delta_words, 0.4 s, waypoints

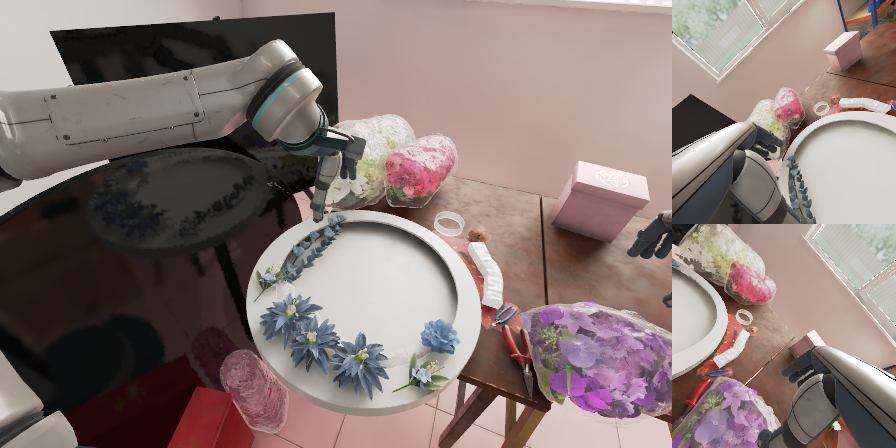R 443 360 286, 5 100 -7, 21 6 98, 74, tips 15 3 122, 21 92 122, 4 92 123, -12 92 120, -28 93 103. L -1 321 416, 0 100 0, -43 0 -90, 93, tips 15 10 122, 21 -103 119, 4 -105 123, -13 -106 119, -28 -102 98. Camera 631, 0 68 73, 100 0 0

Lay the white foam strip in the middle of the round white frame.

R left 17 down 39 away 62 tipnear 5 ccw 22 tipright 3 close 9t500504500i500495501m500495500r500496500l501498501 L right 0
